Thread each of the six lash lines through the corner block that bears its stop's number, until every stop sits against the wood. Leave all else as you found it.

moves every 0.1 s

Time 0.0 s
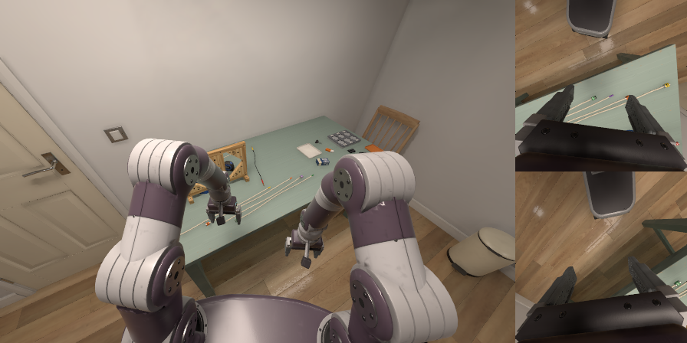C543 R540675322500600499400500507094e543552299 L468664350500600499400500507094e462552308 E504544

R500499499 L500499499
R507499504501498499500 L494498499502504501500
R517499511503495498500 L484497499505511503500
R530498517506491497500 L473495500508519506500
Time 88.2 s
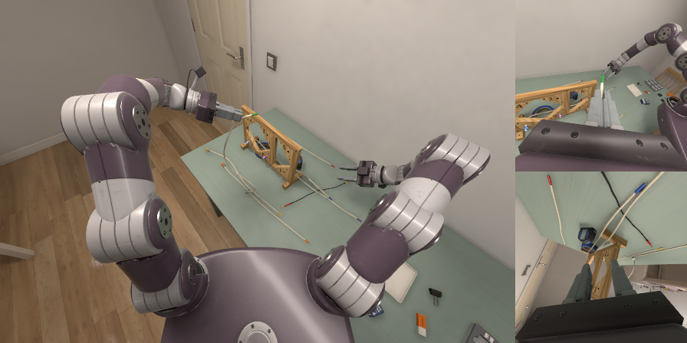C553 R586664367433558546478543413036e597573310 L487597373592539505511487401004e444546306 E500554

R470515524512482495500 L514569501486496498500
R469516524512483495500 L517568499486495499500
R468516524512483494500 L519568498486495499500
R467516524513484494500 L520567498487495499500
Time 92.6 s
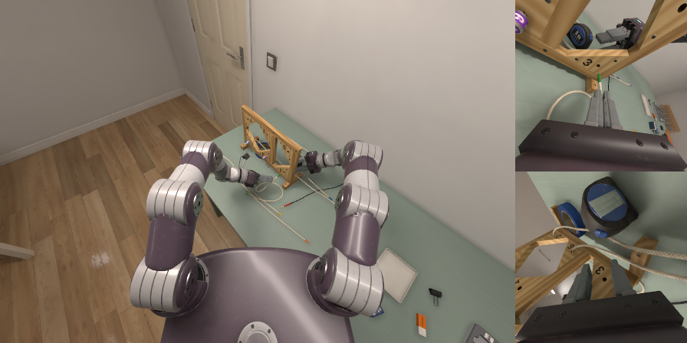C553 R544686394422557525541577451036e574602335 L516684372591540512536438430004e460599335 E500554

hold
R498499499500500500490 L503500502
R497500498 L507501504501501499500
R496500498 L508501506
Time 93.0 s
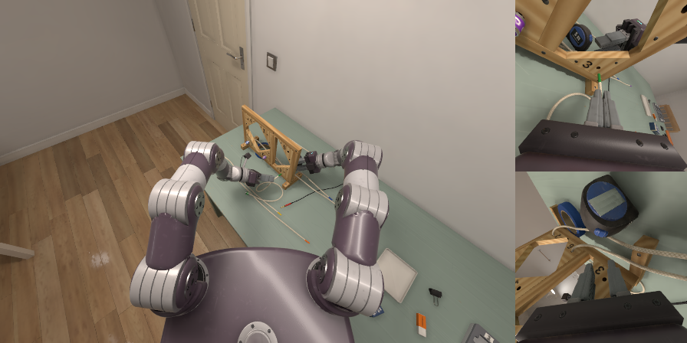C553 R544687393422557525541577451026e574602335 L518685373591539511535438430004e461600335 E500554

R496500498 L508500506501500499500
R495500498 L506499505
R495500498 L504499503
R496500498500500499500 L504498503
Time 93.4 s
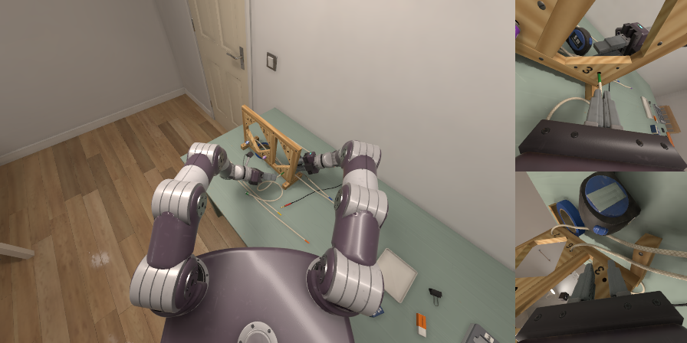C553 R542687393422557525541577451026e573601335 L521685376592539512535438430004e462602335 E500554

R496500497 L504498503
R495500497 L505499504
R495501498 L506499505
R496501498 L509499507
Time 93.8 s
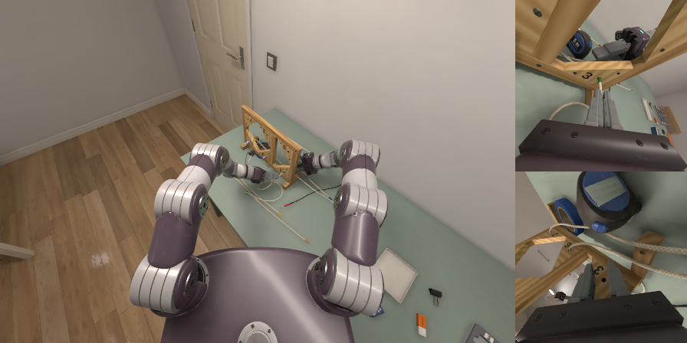C553 R540688392422558525542576451026e572601336 L523685378592539512535438430004e464603336 E500554

R496501498 L511499509
R495500498 L511499509
R495500498 L510499507
R496500498 L507498505
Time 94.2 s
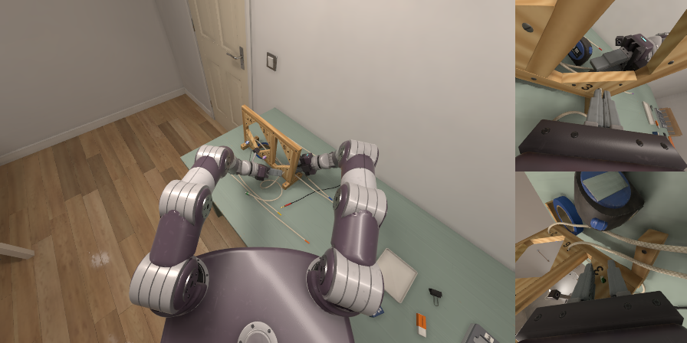C553 R539688392422558525542577451026e571601336 L528685381592539512535438430004e467605336 E500554

R497500498 L504499503
R498499498
hold
hold
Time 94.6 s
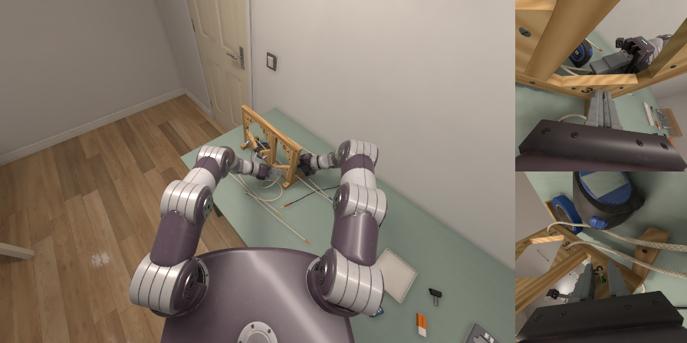C553 R538689392422558525542577451026e570601336 L529685382591539512535438430004e467606336 E500554

hold
hold
R499499499500500500474
hold
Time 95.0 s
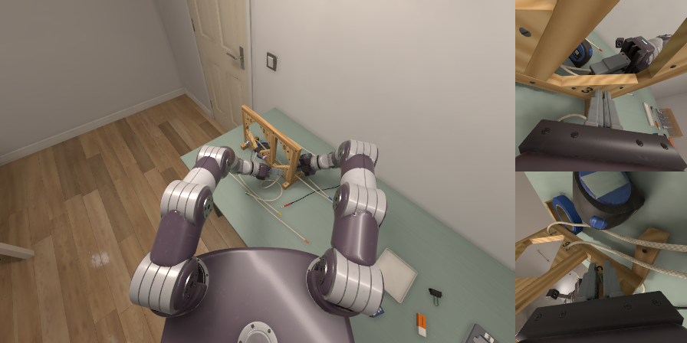C553 R538689392422558525542576451005e570601336 L529685382591539512535438430004e467606336 E500554

hold
hold
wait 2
L499499499500500500532
hold
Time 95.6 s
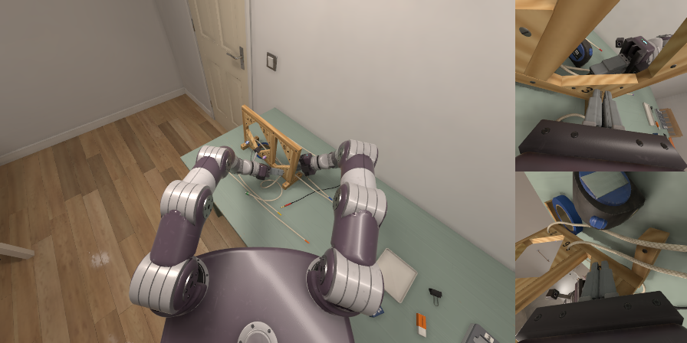C553 R538689392422558524542576451005e570601336 L529685382591539512535438430023e467606336 E500554

hold
hold
R503498502 L499499500
R509496506 L495497499
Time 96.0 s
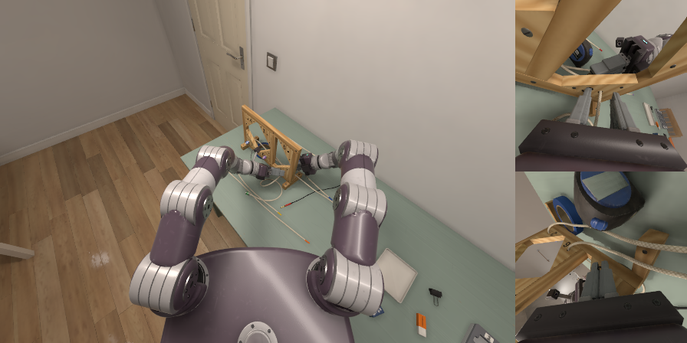C553 R539688392422558524541576451005e571601336 L529685383591539512535438430036e467606336 E500554

R517489508498502501500 L491495499
R524478508497504502500 L487494498
R529466503495506503500 L481489495500501500500
R533457496492508503500 L475480490501503501500
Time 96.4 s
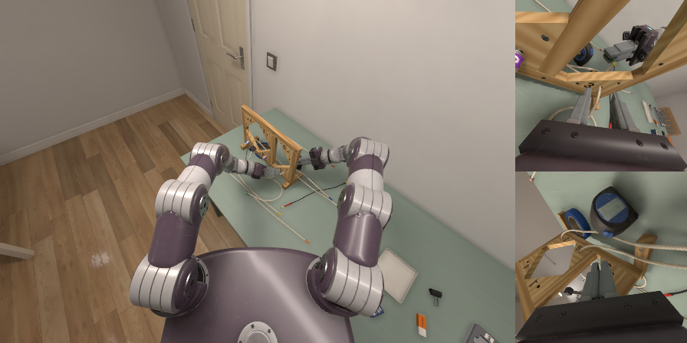C553 R550678395422557527535575443005e576598334 L522681381591539511535439429036e464603336 E500554

R536452487490510504500 L480471479505510502500
R538450477488513504500 L496465462511521504500
R542462468485516504500 L514465449515529506500
R546483460483518503500 L527470443517533506500
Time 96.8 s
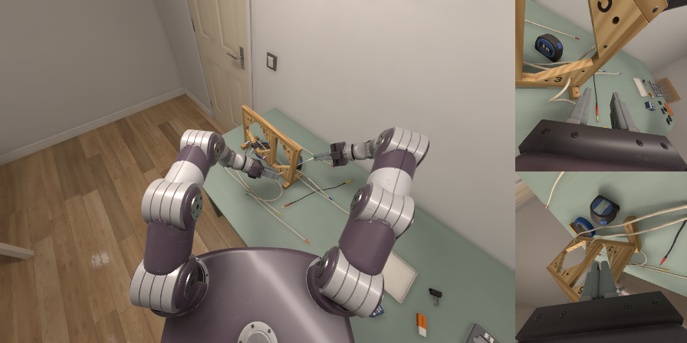C553 R568661385426558532517564425005e584581325 L523668366589545491515454413036e463587332 E500554

R547507456483519502500 L532473443517532505500
R545526455483519500500 L532472444516530503500
R540532453482520500500 L525474451514525502500
R536527447481521501500 L517480463511519501500
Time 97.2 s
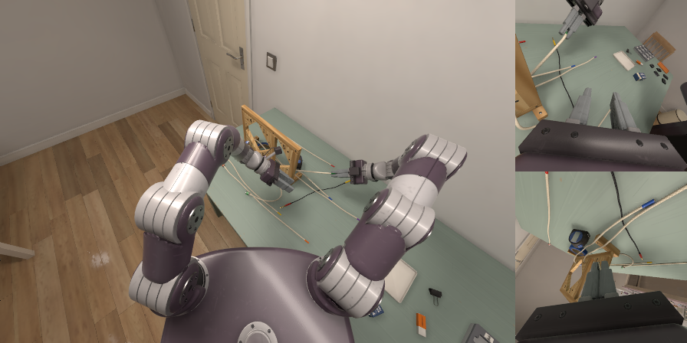C553 R585671366435566538492543410005e594577315 L534658345579554470481474405036e472574323 E500554

R534518441480523501500 L509487477506513501500
R534511438480524502500 L504494489
R536509440480524502500 L501498497501502500500
R541512443481524500500
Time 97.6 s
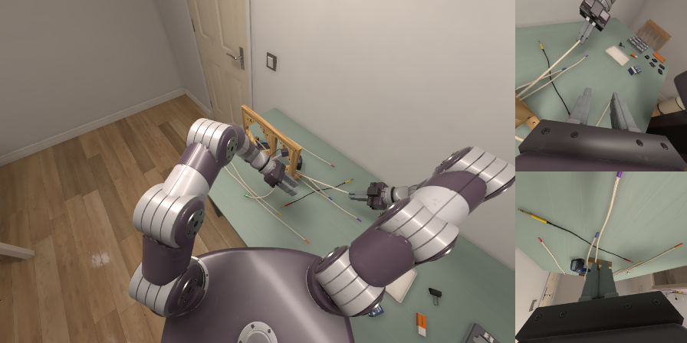C553 R601676342446574540458517411005e603573302 L536656341576556466473478406036e475570321 E500554

R543515446483526498500
R542516448484528496500 L499499499
R541515448484530495500
R540512446485530494500
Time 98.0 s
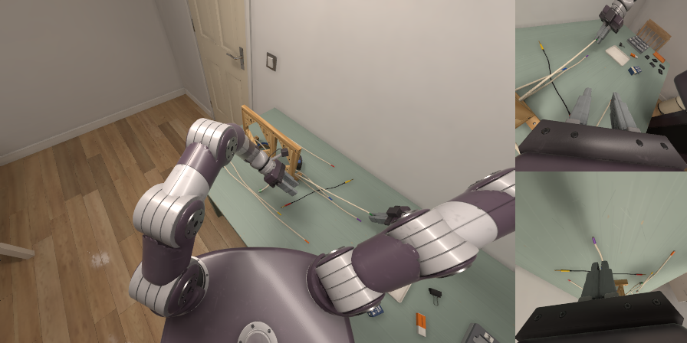C553 R618683321466585540426502433005e609571288 L536656342576555465473478406036e475570321 E500554

R541507446488525495500
R543503448492517496500
R539501455495510498500
R530500465496505499500
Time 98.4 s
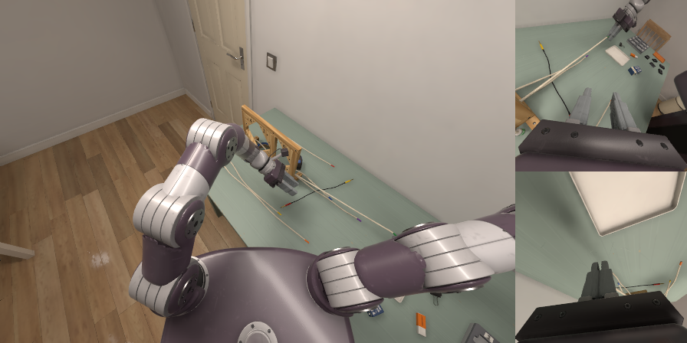C553 R635684301479590538413500451005e613571274 L536656342576555466473478406036e475570321 E500554

R518499477
R507499489
hold
hold
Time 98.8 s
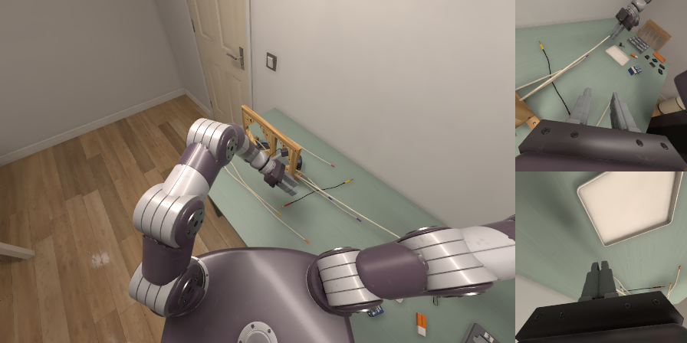C553 R638684297479591537412499452005e615572271 L536656342576555466473478406036e475570321 E500554

hold
hold
R501499498
R502498496
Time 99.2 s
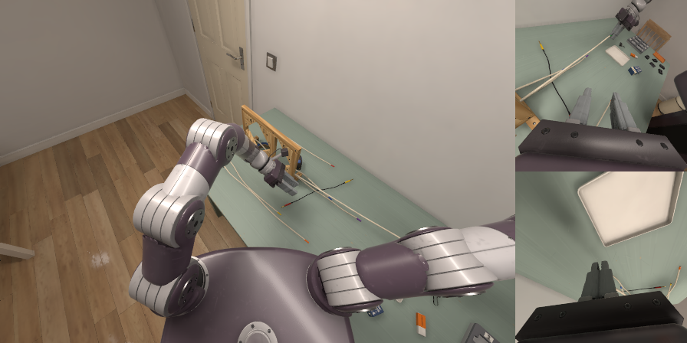C553 R638684297479591537413499452005e615572271 L536656342576555466473478406036e475570321 E500554

R503498495
R504498495
R504499495
R504499495
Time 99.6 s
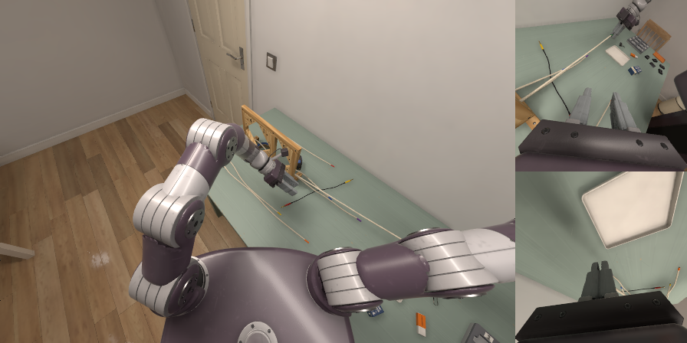C553 R640684295479591537413499451005e615573270 L536656342576555466473478406036e475570321 E500554

R504499495
R504499495
R498499500
hold
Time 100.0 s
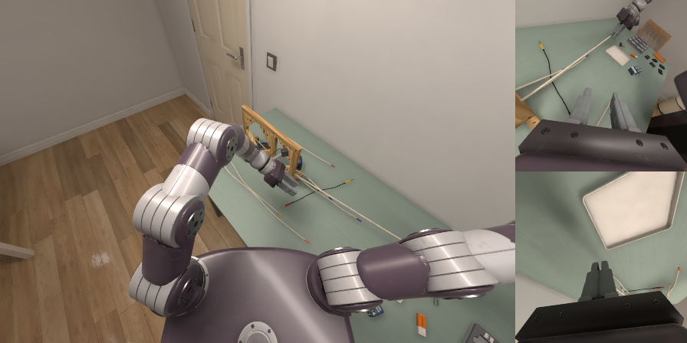C553 R640684295479591537413499451005e616573269 L536656342576555465473478406036e475570321 E500554

R499498499
hold
hold
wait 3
R499499500
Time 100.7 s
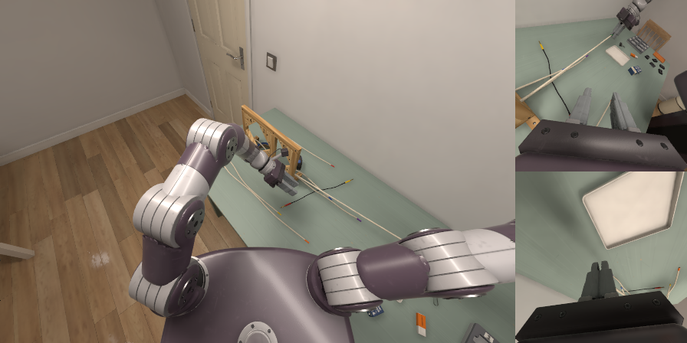C553 R640684295479591537413499451005e615573269 L536656342576555466473478406036e475570321 E500554

R496500502
R489507508
R482515513
R476521518500500499500
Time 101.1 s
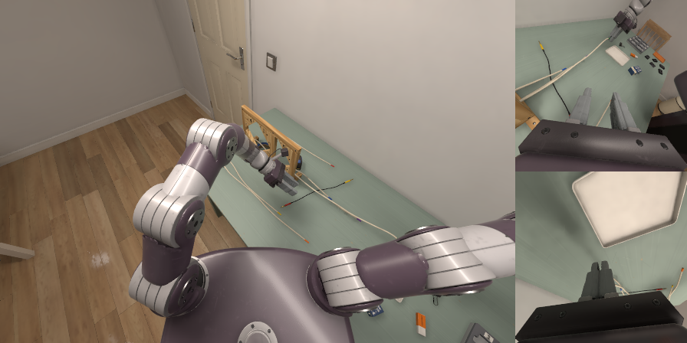C553 R635689300479591536413499452005e615574272 L536656342576555466473478406036e475570321 E500554

R473523520
R477519518
R483514512501500500531
R490507506
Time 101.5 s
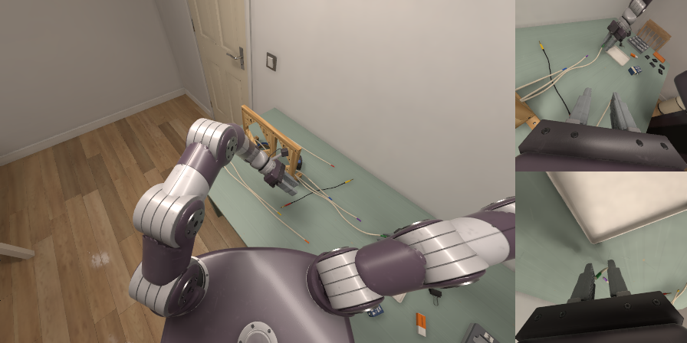C553 R627697306479591537413500451036e615579278 L536656342576555466473478406036e475570321 E500554

hold
hold
R500496499
R501483500
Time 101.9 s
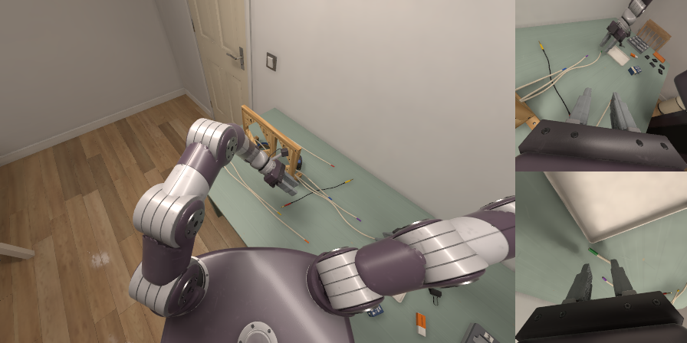C553 R627696307479591537413500452036e615579279 L536656342576555466473478406036e475570321 E500554

R501467503502498500500
R499451513507493502500
R495441524511488504500
R492438534513484506500
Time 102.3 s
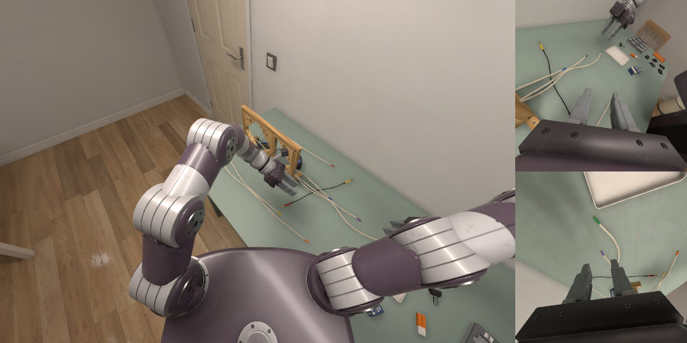C553 R626675314472586543419503442036e609567279 L536656342576555465473478406036e475570321 E500554

R490441537514482506500
R490452531512485506500
R492464521509490505500
R495480510505495503500
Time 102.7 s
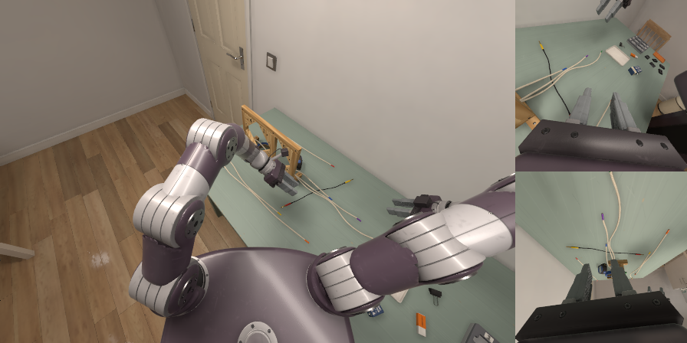C553 R623658325458577548430507429036e605561282 L536656342576555465473478406036e475570321 E500554

hold
hold
R499498499
L500501498501501500516
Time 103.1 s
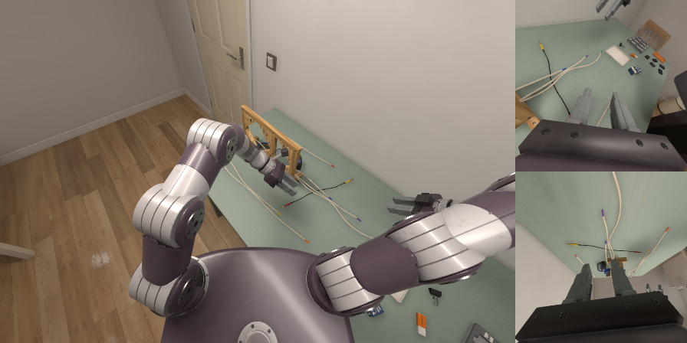C553 R623657326458576549431507428036e604561282 L536656342576555466473478406036e475570321 E500554

L503510489503505501500
L507522478506509502500
L511534466510515504500
L513542457514519506500
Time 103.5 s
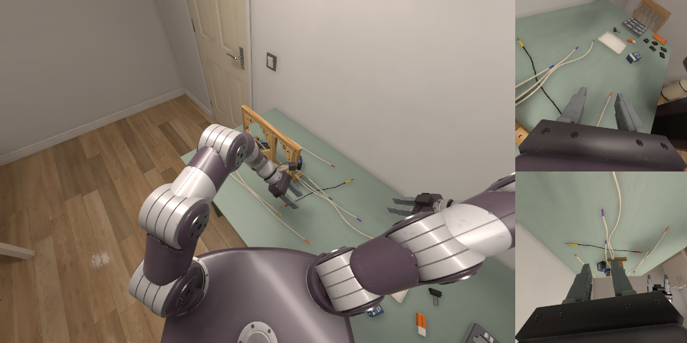C553 R623657326458576549431507428036e605561282 L540667331567563460458487410052e480574320 E500554

L514544454515521506500
L512545455514521505500
L507548465512516504500
L503548477509510504500
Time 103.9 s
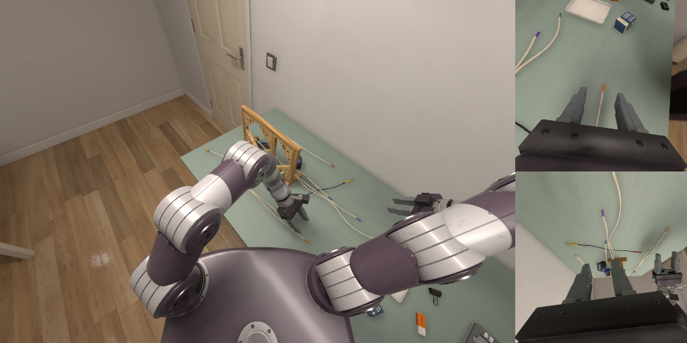C553 R623657326458576549431507428036e604561282 L544687315551575457436499423052e492582315 E500554

L500541488505505502500
L498529495
L498515499
L498504500
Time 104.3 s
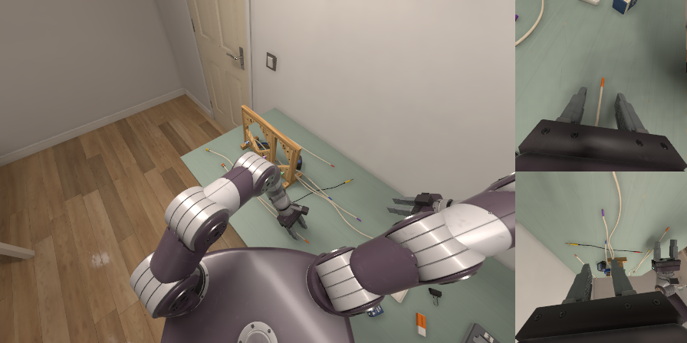C553 R623657326458576549431507428036e604560282 L544698313549576457434500425052e496591315 E500554

hold
hold
L499500499500500501472
L499501500
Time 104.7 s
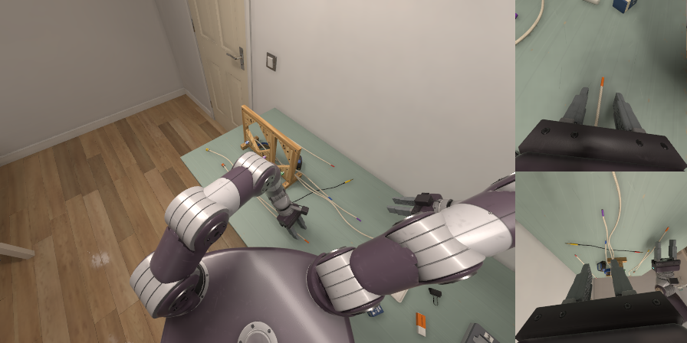C553 R623657326458576549431507428036e604561282 L544698313548577457434499425031e496591315 E500554

L499503500
L499504500
L498504500
L498504500
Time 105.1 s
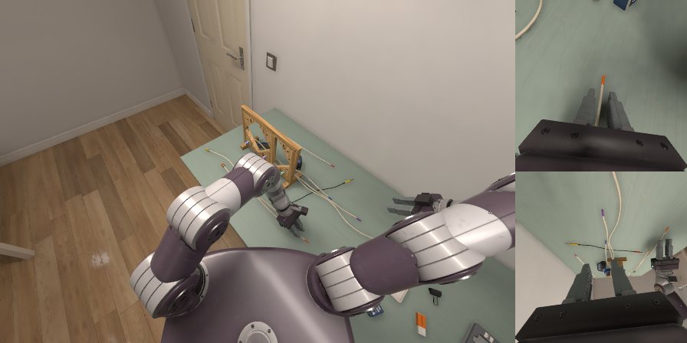C553 R623657326458576549431507428036e604561282 L544700313548577457434499425024e497593316 E500554

L499505500
L499505500
L499504500501500500500
L499503499
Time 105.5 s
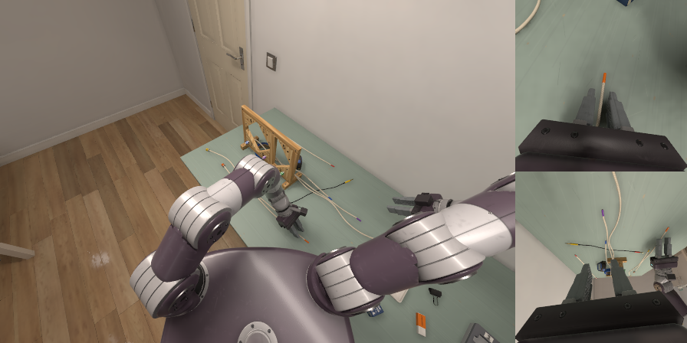C553 R623657326458576549431507428036e604561282 L544702314548577458434500425024e497595316 E500554

L499502498
L499501499
L499501499
L499502499
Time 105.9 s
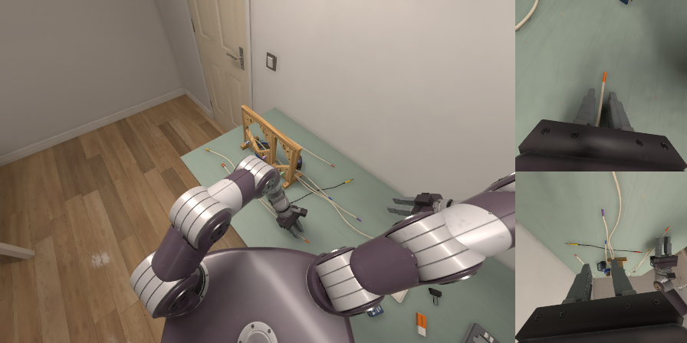C553 R623657326458576549431507428036e604561282 L544703313548577458434500425024e497596316 E500554

L499502499
L499501500
L499499499
hold
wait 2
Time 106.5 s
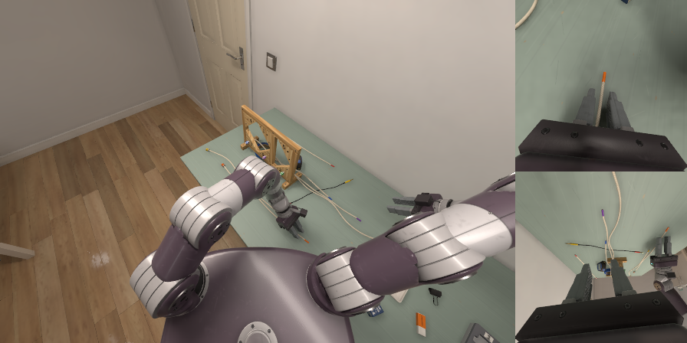C553 R623657326458576549431507428036e604561282 L544704313548577458434500425024e497596316 E500554

hold
hold
L499499500500500500476
hold
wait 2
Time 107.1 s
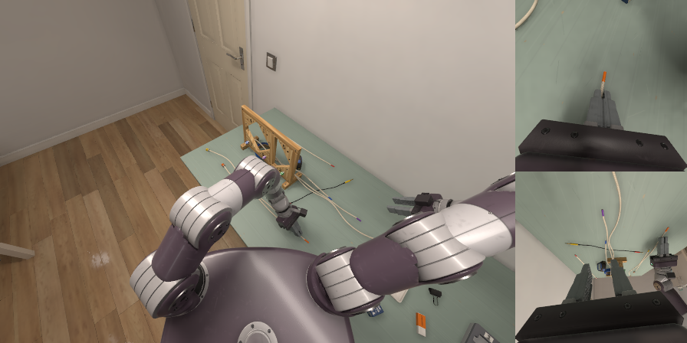C553 R623657326458576549431507428036e604561282 L544704314548577458434500425004e497596316 E500554

hold
hold
L500488501
L500474503500499499500
L498456507499498498500
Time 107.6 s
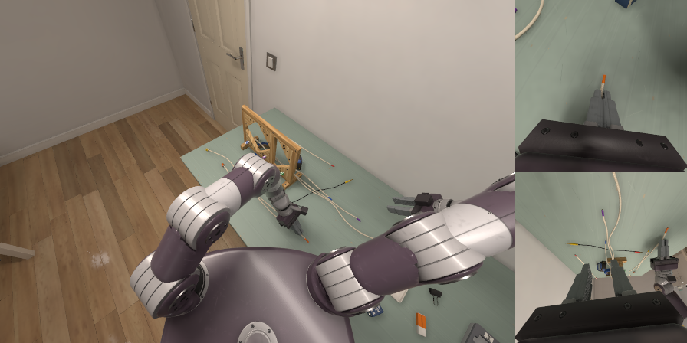C553 R623657326457576549431507428036e604561282 L544699314549577458435500424004e496592315 E500554

L496442511497497496500
L492434516495495495500
L488433520495494494500
L485434523494493493500
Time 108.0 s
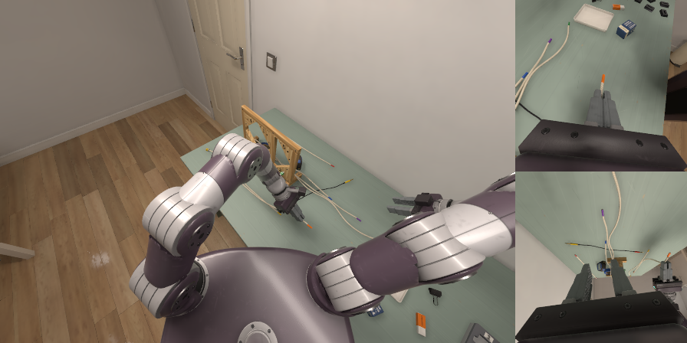C553 R623657326457576549431507428036e604561282 L541673321557571459441501419004e487574314 E500554

L482435525494493492500
L481435524495493492500
L480435523496493493500
L479434521497493494500
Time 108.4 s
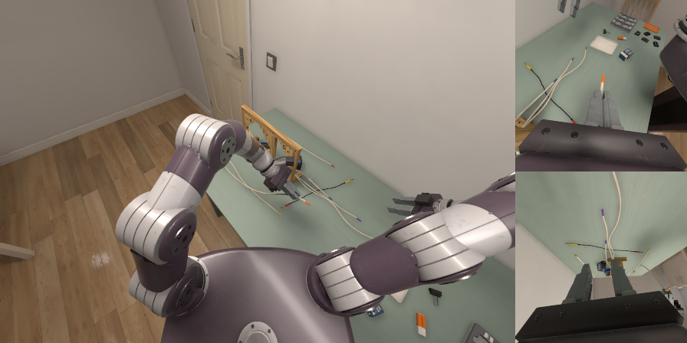C553 R623657326457576549431507428036e604561282 L534646332569562462451502413004e474559311 E500554

R498499500 L479434520498493494500
R493498506503496500500 L479434520498493493500
R486496514506492499500 L479434520498492493500
R478496523509488499500 L480433521499490493500
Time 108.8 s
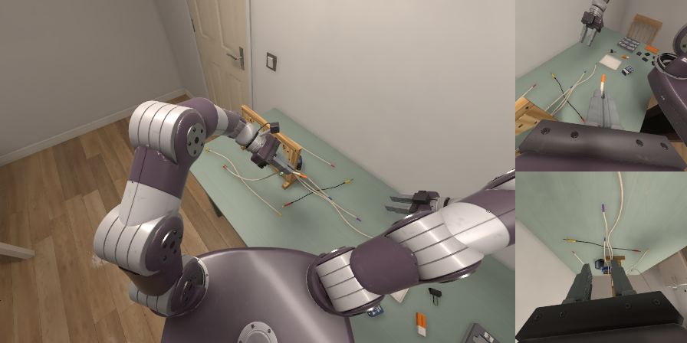C553 R620656329455574549435510425036e604561284 L525619341578555469461504408004e464548304 E500554

R473495529511486499500 L480433521500489493500
R470494532512484499500 L479433520500489493500
R470494532513484498500 L478433520500489492500
R469494531513484498500 L477433520501488492500
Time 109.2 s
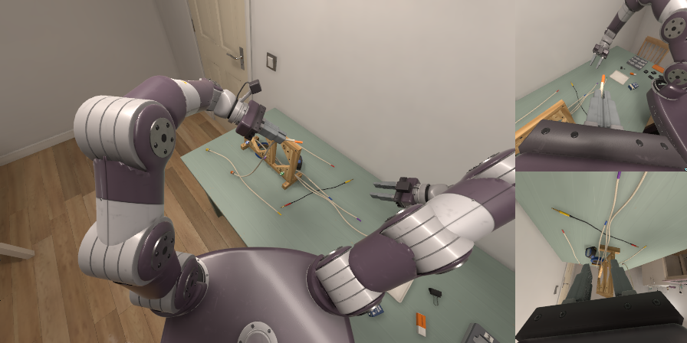C553 R609655342445567550453524415036e602563292 L517592350587547483478507403004e457541296 E500554

R469493531513484498500 L474434519501487492500
R469493530514484498500 L468439520500487492500
R469493530515485498500 L461447523499486494500
R469493530514485498500 L453470529497485497500
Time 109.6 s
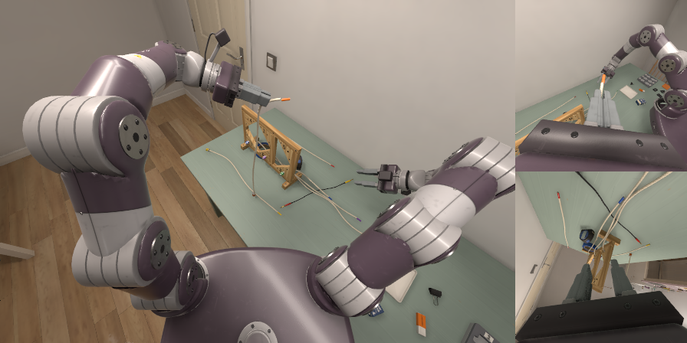C553 R596653355436560548475542413036e598565300 L504567359592538501497508400004e451537291 E500554

R468494530514485498500 L450496533494484499500
R467494529514486498500 L458528530491486501500
R467494528514487498500 L471552523488490503500
R467494527514488498500 L485565514486493503500
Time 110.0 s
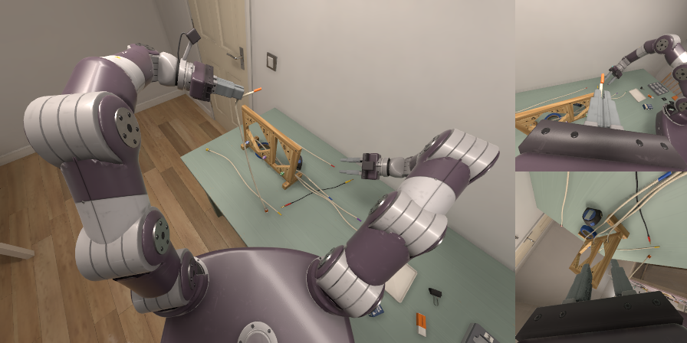C553 R584651368428553544494559419036e594568309 L488576371591540513516496401004e446540297 E500554

R467494527514488498500 L497569507485494502500
R467494527514487497500 L509568501484494500500
R468494527515487497500 L518566498483494498500
R470493526516487497500 L526562497483493497500
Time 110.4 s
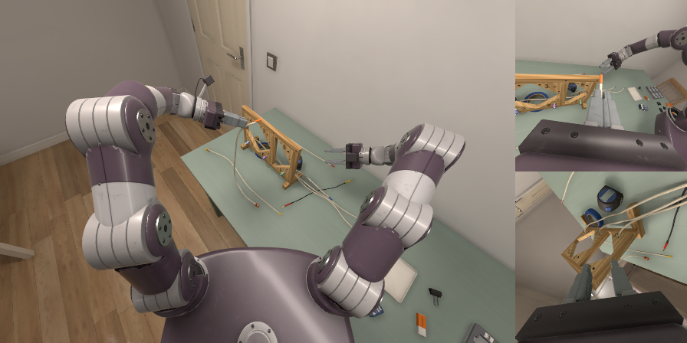C553 R570649380422548540511574433036e587571317 L491604373590543510524473407004e446548306 E500554

R470492526516487497500 L531560495482492496500
R469493525516487496500 L534558492481491495500
R467495522516488497500 L534557490481490495500
R465499517513491498500 L533554495484490497500
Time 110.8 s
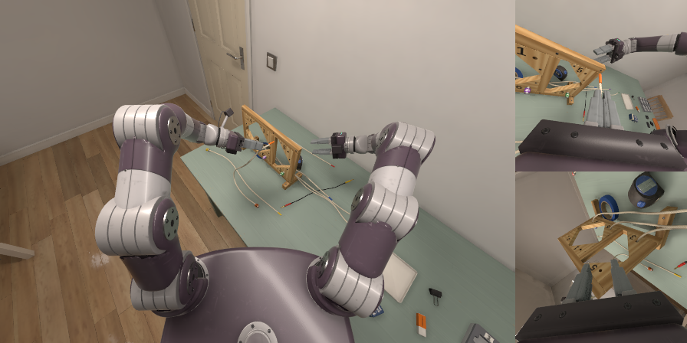C553 R557647390417543534526585455036e581576324 L505629370591540510531448421004e452558315 E500554

R465502512509494498500 L531549501488492499500
R472504506505497499500 L525537506493495500500
R481504502502499500500 L518524507
R490502499 L510511504
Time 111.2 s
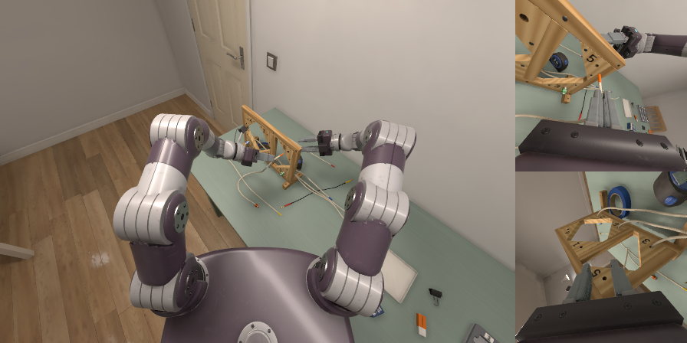C553 R546648394415542533530588464036e575577327 L515645372591540512536438430004e458568322 E500554

L503502501500499500500
hold
hold
L499499500
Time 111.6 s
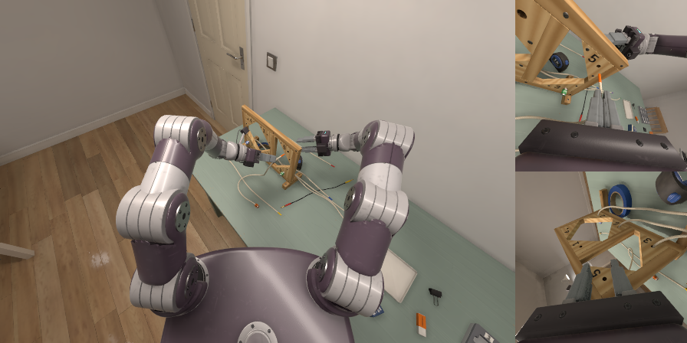C553 R545649394415542533530588464036e574577328 L517647373591541512537438431004e459569323 E500554

hold
hold
hold
hold
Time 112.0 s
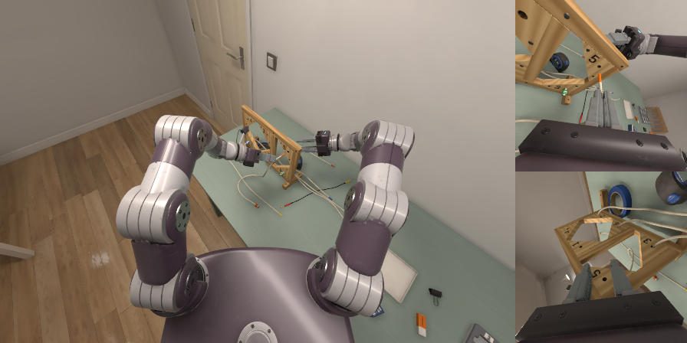C553 R545649394415542533530588464036e574577327 L517647373591540512537438431004e459569323 E500554

R499499499
hold
hold
hold
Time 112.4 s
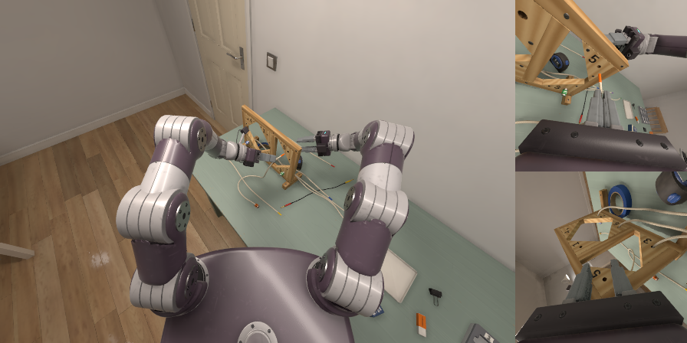C553 R545649394415542533530588464036e574577327 L517647373591540512537438431004e459569323 E500554

hold
hold
hold
hold
